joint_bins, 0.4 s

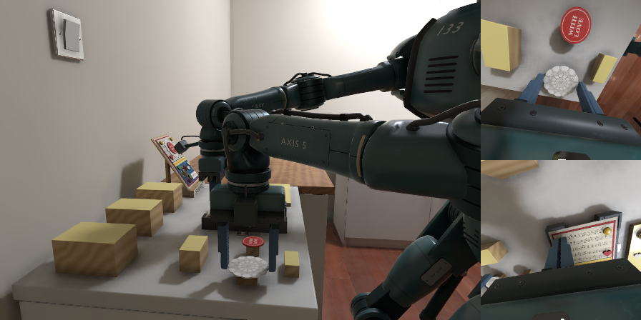R joints 79 -6 -91 41 -98 82 -131, 562 31 47, 0 0 -100, -2 -100 0, 3. L joints 55 46 -64 96 67 -92 -46, 468 243 34, -1 0 -100, -100 1 1, 65. Torso joints 367. Base. Camera 426 710 291, 11 -97 -19, -99 -12 0

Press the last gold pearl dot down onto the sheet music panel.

130 130 129 132 129 130 130 15 128 128 128 128 128 127 129 140 128 128 128 128
